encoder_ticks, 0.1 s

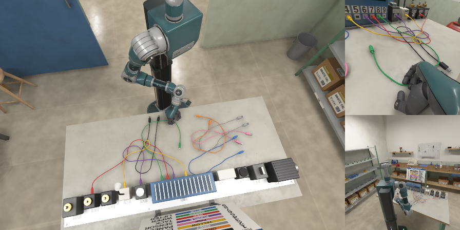R joints -26 14 -34 117 -48 -90 131, 285 -141 -4, 41 4 -91, 8 -100 0, 8, tips 18 31 106, 18 63 108, 6 44 73, -10 40 65, -21 39 58. Torso joints 807. Base. Camera 618 -411 1142, -31 23 -92, 57 82 1
1748,2202,1660,3376,1507,1022,3538,8,18,31,106,18,63,108,6,44,73,-10,40,65,-21,39,58,807,0,0,2048

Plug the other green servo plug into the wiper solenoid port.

1747,2202,1660,3376,1506,1022,3538,10,18,30,106,18,63,109,6,44,75,-10,40,66,-21,39,59,807,0,0,2048
